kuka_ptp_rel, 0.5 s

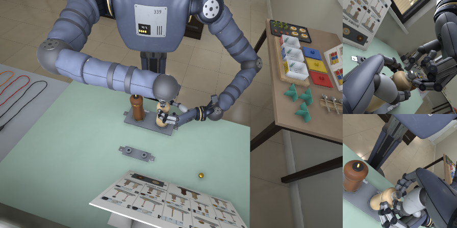R joints 87 6 -91 84 124 -90 -93, 380 63 187, 0 1 -100, -99 16 1, 23, tips 15 28 124, 24 66 125, 6 66 125, -10 40 66, -21 39 59. L joints 22 53 -53 104 154 -42 -19, 382 66 150, -50 -87 0, -87 50 0, 47, tips 17 -15 125, 24 -76 125, 7 -77 125, -10 -43 56, -22 -42 51. Torso joints 770. Base. Camera 788 42 711, -55 8 -83, 1 100 9

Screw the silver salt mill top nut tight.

R: PTP_REL {A1 4.14, A2 -13.47, A3 -4.95, A4 -4.27, A5 -10.10, A6 -21.76, A7 -46.27}
L: PTP_REL {A1 0.14, A2 0.08, A3 -0.03, A4 0.20, A5 -0.03, A6 0.15, A7 0.21}
L: GRIP(31.6)
L: SET_thumb({thumb_x -1.4, thumb_y -0.8, thumb_z 0.1})
SET_torso({t1 -1.4})
